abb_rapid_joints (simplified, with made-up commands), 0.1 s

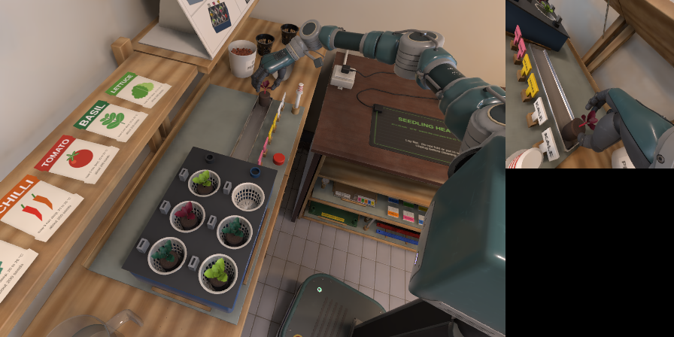R joints 71 63 -84 52 142 -56 -87, 622 -425 90, 22 13 -97, 60 76 24, 47, tips 15 16 124, 24 78 125, 6 78 125, -10 41 66, -22 39 60. Torso joints 693. Base. Camera 277 320 731, 26 -53 -81, -87 -50 5
MoveAbsJ [70.8,62.7,-84.1,52.5,142.0,-55.6,-87.0], v10, fine, tool0;
g_MoveTo 47.4;
Set_thumb [15.1,15.8,124.2];
Set_index [23.7,78.3,125.2];
Set_middle [6.3,78.1,125.2];
Set_ring [-9.7,40.7,65.9];
Set_little [-21.6,39.0,59.8];
Set_torso [692.6];
Set_base [0.0,0.0,0.0];

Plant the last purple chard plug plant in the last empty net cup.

MoveAbsJ [70.8,62.7,-84.2,52.5,142.0,-55.5,-87.0], v10, fine, tool0;
g_MoveTo 39.7;
Set_thumb [15.0,21.8,124.2];
Set_index [23.7,72.8,125.2];
Set_middle [6.3,72.6,125.2];
Set_ring [-9.7,40.7,66.0];
Set_little [-21.4,39.0,59.9];
Set_base [-0.2,0.1,0.0];
